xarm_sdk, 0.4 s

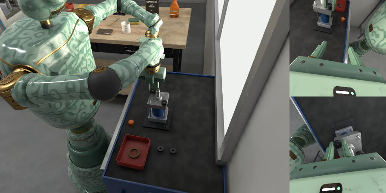R 425 34 142, 0 0 -100, 100 -7 0, 24. L 363 225 152, -1 -77 -64, -100 0 1, 70. Base. Camera 575 -636 795, -19 68 -71, 97 22 -5
right.set_servo_cartesian([424.6, 34.2, 141.7, -179.9, 0.0, 86.1])
right.set_gripper_position(189)
left.set_servo_cartesian([362.8, 225.0, 151.9, 179.1, -50.0, -89.4])
left.set_gripper_position(541)
base.move(0.0, 0.0, 0.0)

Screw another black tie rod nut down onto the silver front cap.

right.set_servo_cartesian([423.9, 35.1, 142.2, -179.7, 0.1, 101.0])
right.set_gripper_position(305)
left.set_servo_cartesian([362.7, 225.3, 151.8, 179.1, -50.0, -89.4])
base.move(0.0, 0.1, 0.0)
